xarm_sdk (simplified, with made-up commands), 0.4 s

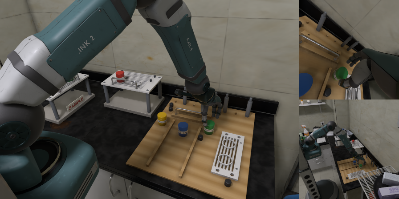R 548 -350 75, -4 -6 -100, 86 -52 -1, 57, tips 15 11 124, 24 83 126, 6 82 126. Base. Camera -147 -313 601, 81 24 -53, 25 -97 -6
arm.set_servo_cartesian([547.8, -350.2, 75.4, -179.7, 4.1, 58.8])
arm.set_gripper_position(503)
arm.move_thumb(15.1, 10.9, 124.3)
arm.move_index(23.5, 83.4, 125.6)
arm.move_middle(6.2, 82.0, 125.6)
base.move(0.0, 0.0, 0.0)

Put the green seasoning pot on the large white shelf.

arm.set_servo_cartesian([547.6, -350.5, 55.5, -179.7, 4.1, 58.8])
arm.set_gripper_position(386)
arm.move_thumb(15.2, 17.2, 124.3)
arm.move_index(23.5, 75.9, 125.6)
arm.move_middle(6.2, 73.6, 125.6)
